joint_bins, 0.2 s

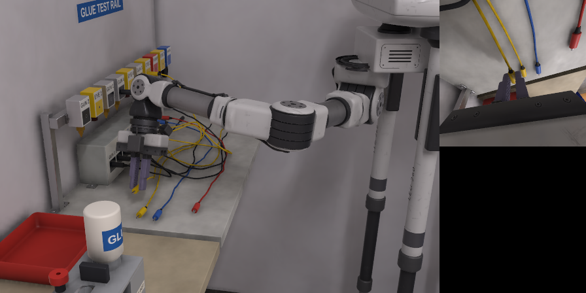R joints -59 95 86 96 -75 -100 -106, 785 177 56, 11 34 -93, -95 32 0, 12. Torso joints 574. Base. Camera 588 1285 573, 1 -93 -36, -100 0 -1

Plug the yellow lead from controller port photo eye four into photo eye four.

121 138 113 152 115 127 151 1 128 128 128 128
